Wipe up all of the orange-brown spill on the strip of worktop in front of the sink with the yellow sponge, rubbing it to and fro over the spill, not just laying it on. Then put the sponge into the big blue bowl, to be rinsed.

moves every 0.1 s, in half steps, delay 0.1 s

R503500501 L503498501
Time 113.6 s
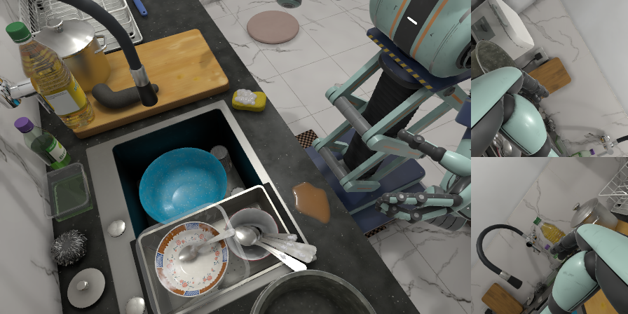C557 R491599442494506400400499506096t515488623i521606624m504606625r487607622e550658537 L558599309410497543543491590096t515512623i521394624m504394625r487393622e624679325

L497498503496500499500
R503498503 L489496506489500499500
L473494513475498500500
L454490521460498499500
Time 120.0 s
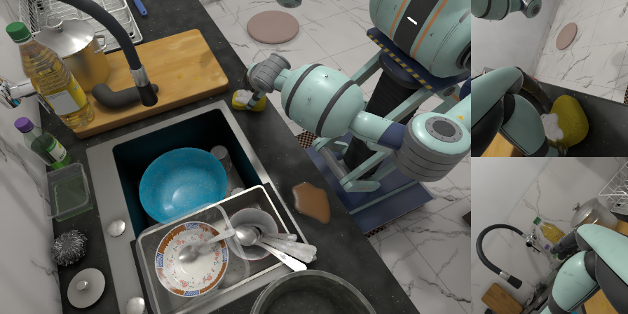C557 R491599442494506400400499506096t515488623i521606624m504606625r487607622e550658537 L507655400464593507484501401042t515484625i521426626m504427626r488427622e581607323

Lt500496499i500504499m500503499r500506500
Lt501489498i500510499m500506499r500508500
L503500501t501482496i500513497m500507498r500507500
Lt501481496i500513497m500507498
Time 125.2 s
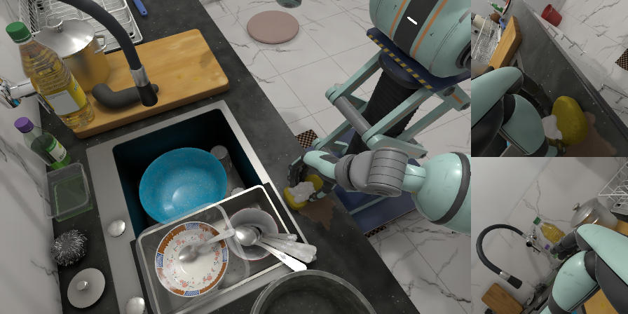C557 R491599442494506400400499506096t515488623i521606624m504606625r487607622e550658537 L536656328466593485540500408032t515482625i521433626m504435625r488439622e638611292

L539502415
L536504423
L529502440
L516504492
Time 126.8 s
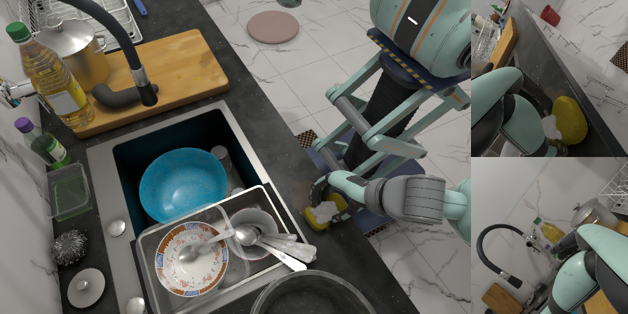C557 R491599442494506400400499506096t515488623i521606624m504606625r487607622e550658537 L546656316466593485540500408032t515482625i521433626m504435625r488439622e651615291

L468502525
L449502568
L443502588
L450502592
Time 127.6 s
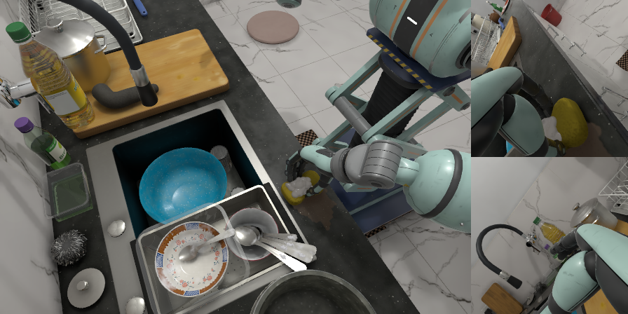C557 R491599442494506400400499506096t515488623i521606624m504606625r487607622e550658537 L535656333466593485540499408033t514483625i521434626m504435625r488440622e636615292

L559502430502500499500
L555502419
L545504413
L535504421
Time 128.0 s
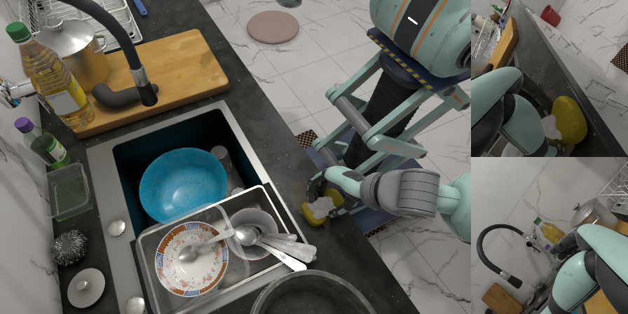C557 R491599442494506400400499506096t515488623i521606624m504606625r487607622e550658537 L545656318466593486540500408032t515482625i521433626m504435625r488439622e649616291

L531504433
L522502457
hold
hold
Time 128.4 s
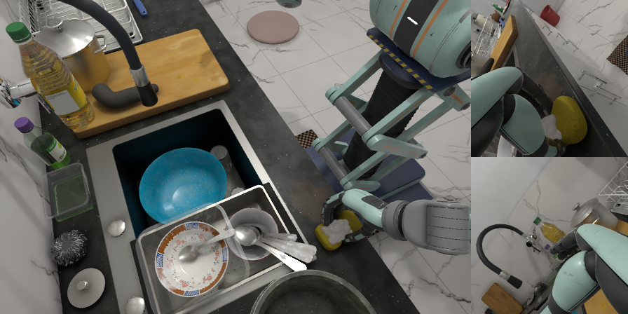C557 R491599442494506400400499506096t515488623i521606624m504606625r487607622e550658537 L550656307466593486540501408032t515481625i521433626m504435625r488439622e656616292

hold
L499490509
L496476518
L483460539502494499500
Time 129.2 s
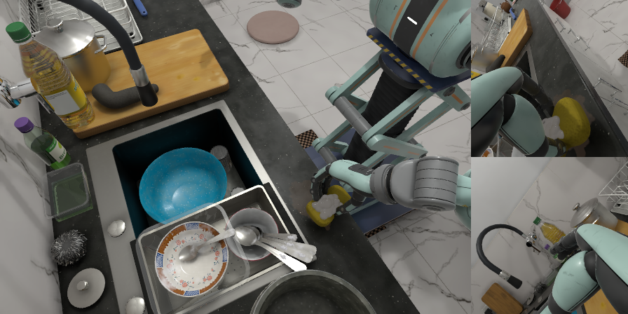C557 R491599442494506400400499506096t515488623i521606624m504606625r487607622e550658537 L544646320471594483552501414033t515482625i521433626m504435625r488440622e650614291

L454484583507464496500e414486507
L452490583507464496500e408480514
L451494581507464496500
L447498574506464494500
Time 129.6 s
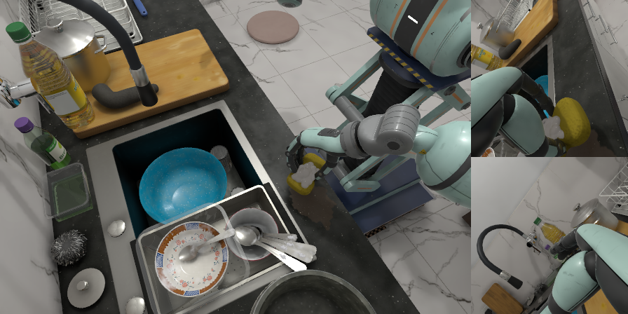C557 R491599442494506400400499506096t515488623i521606624m504606625r487607622e551657537 L533643337479596480573502431033t515482625i521433626m504435625r488440622e635610292

L439494571507464496500
L430498561507464496500
L424500550507464496500
L415502536507464496500
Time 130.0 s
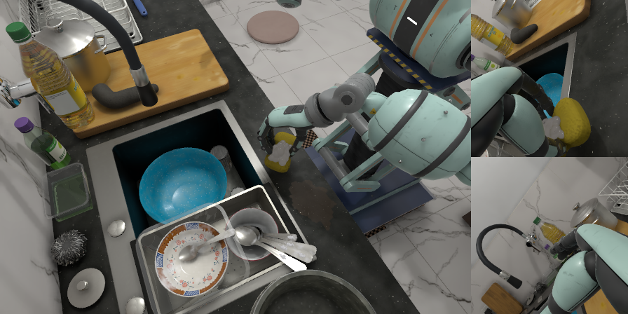C557 R491599442494506400400499506096t515488623i521606624m504606625r487607622e550658537 L519643351488597481588501453033t515482625i521433626m504435625r488440622e615607298

L413504523505464496500e408492558
L410506509505464496500
L411508498505464496500
L413518493507464496500
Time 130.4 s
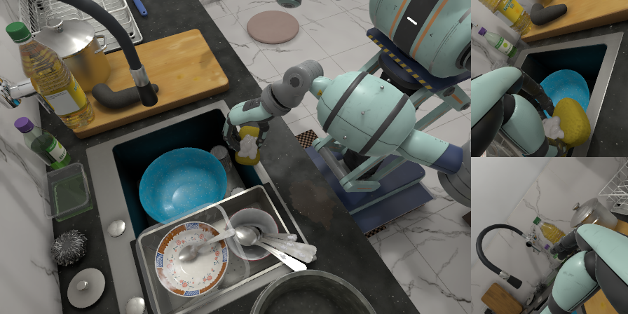C557 R491599442494506400400499506096t515488623i521606624m504606625r487607622e550658537 L499644355497598483598499478033t515482625i521433626m504435625r488440622e596604310

L417528492507464496500
L425544489504464494500
L434556490504464494500
L446570490505464496500
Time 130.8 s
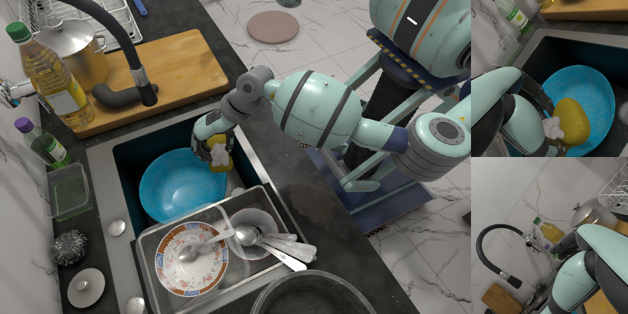C557 R491599442494506400400499506096t515488623i521606624m504606625r487607622e550658537 L482652353506599488600495505033t515482625i521433626m504435625r488440622e581607323

L457580491506466498500e449540576
L470588491505472496500
L476590491503478497500
L483596493500488500500
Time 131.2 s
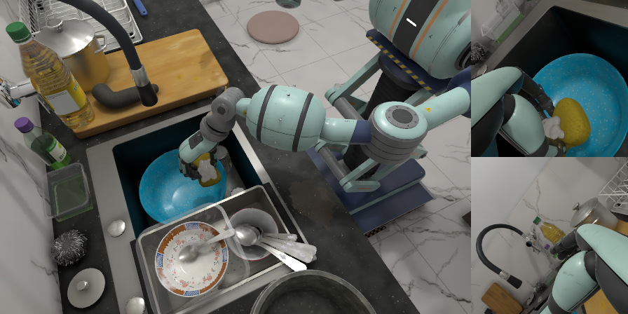C557 R491599442494506400400499506096t515488623i521606624m504606625r487607622e550658537 L472669352512599494596490527033t515482625i521433626m504435625r488440622e572613336

L488600496
L494586496
L500572500500500500500
L504554501
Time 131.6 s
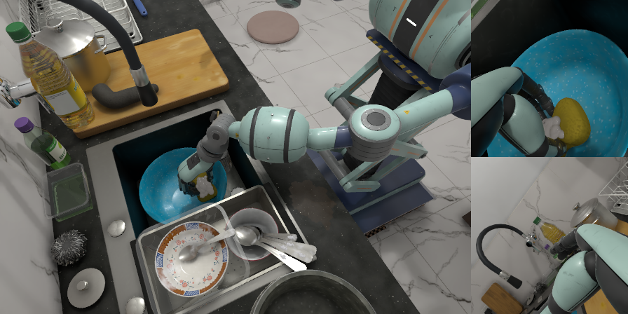C557 R491599442494506400400499506096t515488623i521606624m504606625r487607622e550658537 L468689351512599494595490531033t515482625i521433626m504435625r488440622e569625345

L509542501
L511524501
L511514503
hold
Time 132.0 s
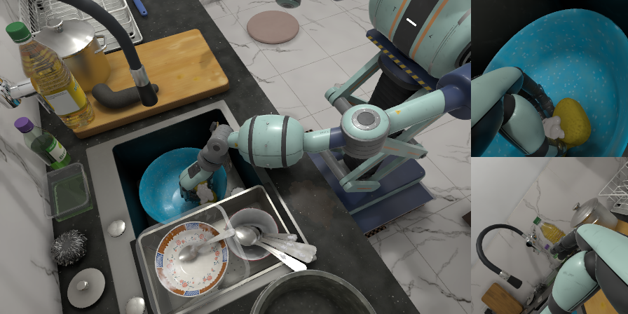C557 R491599442494506400400499506096t515488623i521606624m504606625r487607622e550658537 L467697351512599494595490531033t515482625i521433626m504435625r488440622e567631350

L513498502
hold
hold
Lt500494500m500501500r500502500
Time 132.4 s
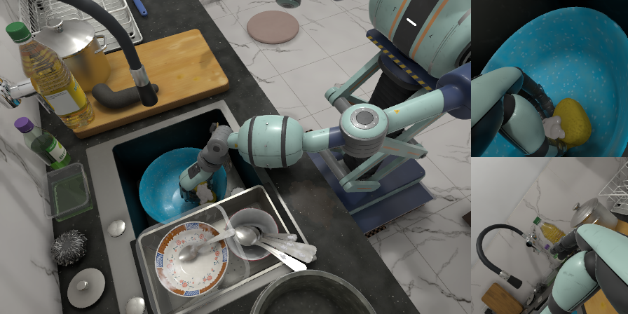C557 R491599442494506400400499506096t515488623i521606624m504606625r487607622e550658537 L467698351512599494595490531033t515482625i521433626m504435625r488440622e567631351

Lt500498500i500498500m500496501r499495501
Lt499506500i500487500m500485501r500485501
Lt499511499i500481499m501484499r500480500
Lt499510499i499483499m501484499r501478498
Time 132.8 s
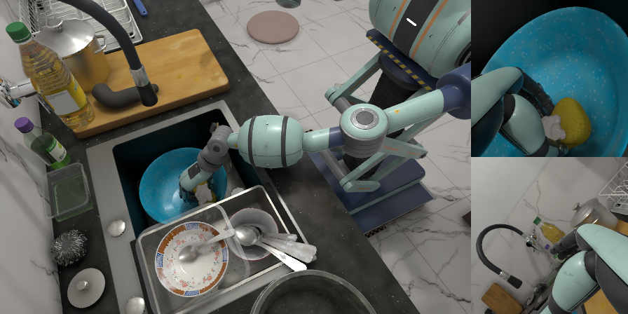C557 R491599442494506400400499506096t515488623i521606624m504606625r487607622e550658537 L467698351512599494595490531046t516486625i521424626m504426627r487430623e567631351

Li499490499m500489499r500485498
Li500497500m500494500r500492499
Lr500498500
hold
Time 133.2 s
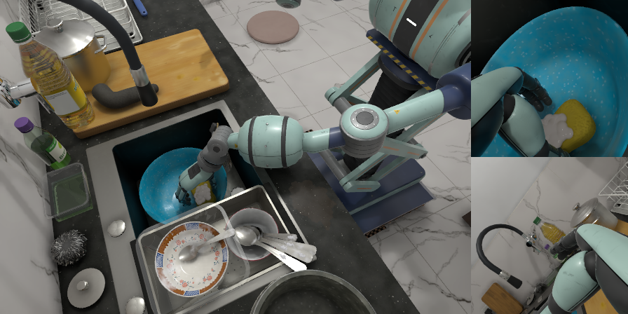C557 R491599442494506400400499506096t515488623i521606624m504606625r487607622e550658537 L467698351512599494595490531067t515494624i521412625m504412625r488412621e567631351

Li500501500
hold
hold
hold
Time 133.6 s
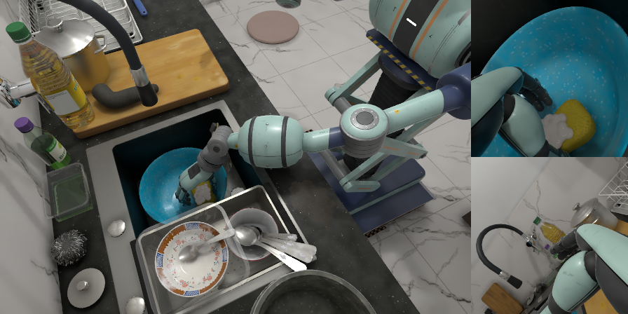C557 R491599442494506400400499506096t515488623i521606624m504606625r487607622e550658537 L467698351512599494595490531067t515495624i521412625m504412625r488412621e567631351

L513486502
L513472502
L513448502e495478510
L514428504501500502500e499464496
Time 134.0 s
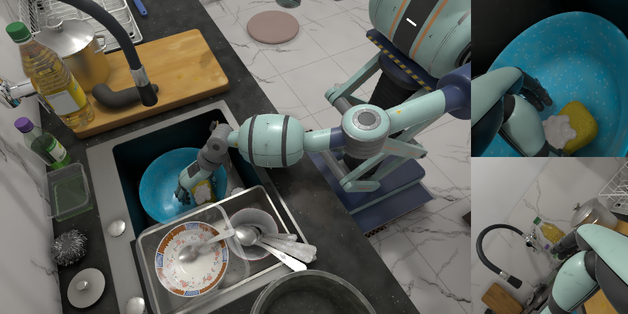C557 R491599442494506400400499506096t515488623i521606624m504606625r487607622e550658537 L467695350512599494595490531067t515495624i521412625m504412625r488412621e568630350

L516408503498500507500e503460478
L520404504496502512500e511464463
L524398503495502516500
L530402503495502516500
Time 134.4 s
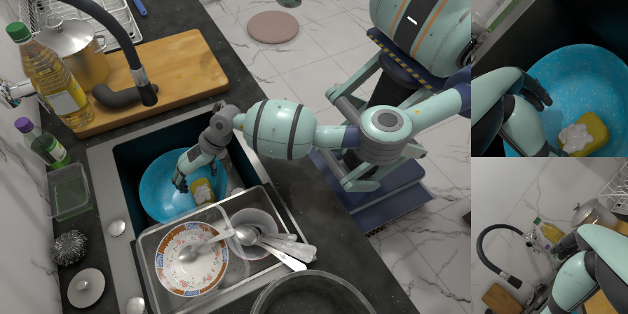C557 R491599442494506400400499506096t515488623i521606624m504606625r487607622e550658537 L469676351505600492595497530067t515495624i521413625m504412625r488412621e571620340

L539402504494502519500
L548408505494502519500
L554414505493502517500e534466457
L561420505495502516500e537466458
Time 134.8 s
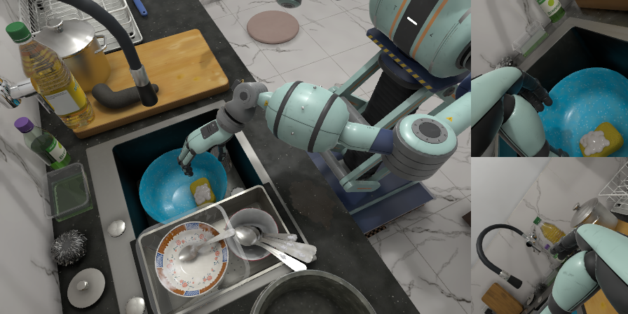C557 R491599442494506400400499506096t515488623i521606624m504606625r487607622e550658537 L477656351491599487595513529067t515495624i521413625m504412625r488412621e579610326

L564426504495502516500e539472460
L563434505494502515500
L550450505495502510500
L533466504497502505500
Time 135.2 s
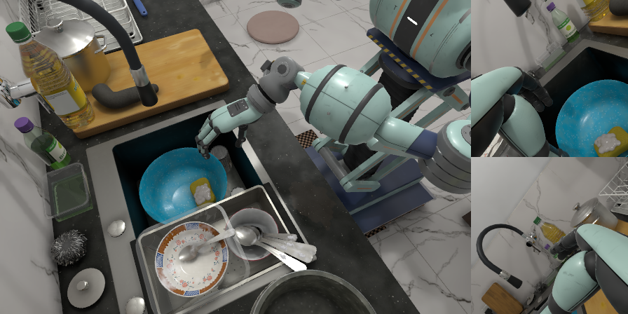C557 R491599442494506400400499506096t515488623i521606624m504606625r487607622e550658537 L489641352478596483593526526067t515495624i521413625m504412625r488412621e589603316

L516486503
L507496502500500500500
hold
L502498499
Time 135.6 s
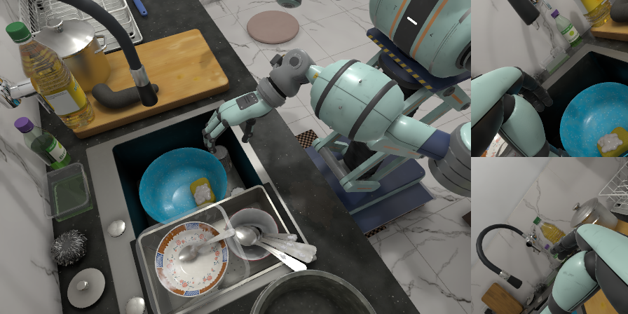C557 R491599442494506400400499506096t515488623i521606624m504606625r487607622e550658537 L492638352477596483593527526067t515495624i521413625m504412625r488412621e592601313

hold
hold
hold
hold
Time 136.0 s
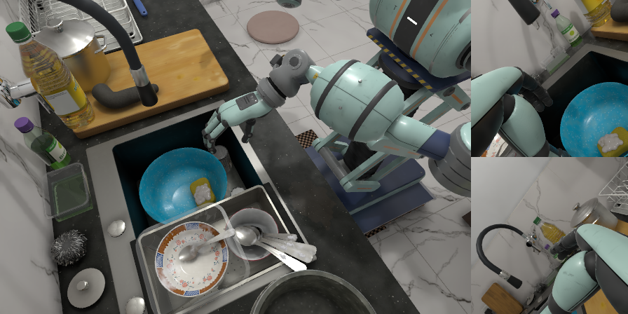C557 R491599442494506400400499506096t515488623i521606624m504606625r487607622e550658537 L492638352477596483593527526067t515495624i521413625m504412625r488412621e592601313

hold
hold
hold
hold
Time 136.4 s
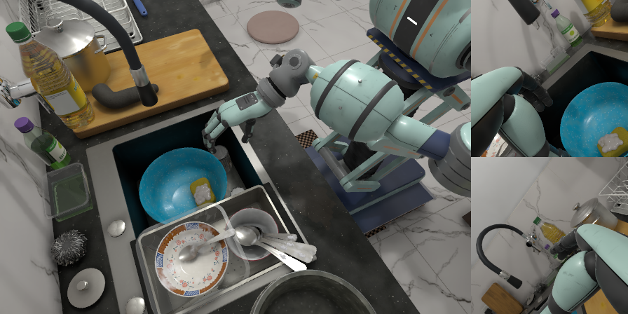C557 R491599442494506400400499506096t515488623i521606624m504606625r487607622e550658537 L492638352477596483593527526067t515495624i521413625m504412625r488412621e592601313

hold
hold
hold
hold
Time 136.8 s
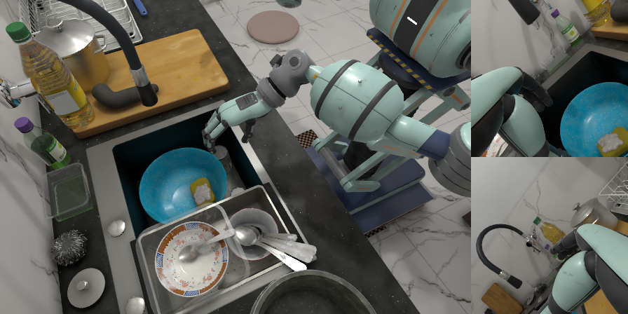C557 R491599442494506400400499506096t515488623i521606624m504606625r487607622e550658537 L492638352477596483593527526067t515495624i521413625m504412625r488412621e592601313

done
